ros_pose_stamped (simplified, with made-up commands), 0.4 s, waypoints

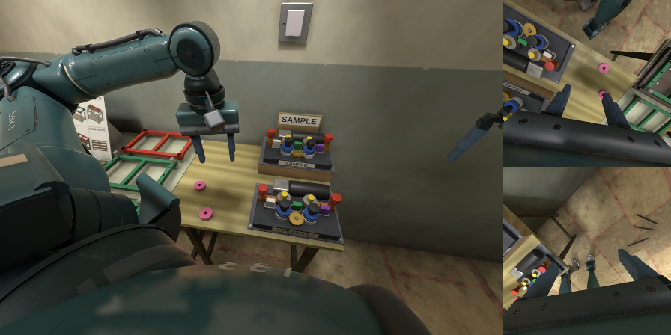R 546 -194 263, 0 0 -100, 0 -100 0, 110. L 296 290 225, 0 0 -100, -66 75 0, 58. Base. Camera 96 48 479, 59 42 -69, 58 -81 0
right_pose: {position: {x: 0.5464, y: -0.1943, z: 0.2630}, orientation: {x: 1.000, y: 0.000, z: 0.001, w: 0.000}}
right_gripper: {position: 0.1100}
left_pose: {position: {x: 0.2961, y: 0.2896, z: 0.2246}, orientation: {x: -0.352, y: 0.936, z: -0.001, w: 0.002}}
left_gripper: {position: 0.0585}
base: {forward: 0.0000, left: 0.0000, turn_left: 0.000}

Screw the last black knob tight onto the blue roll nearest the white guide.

finished: true
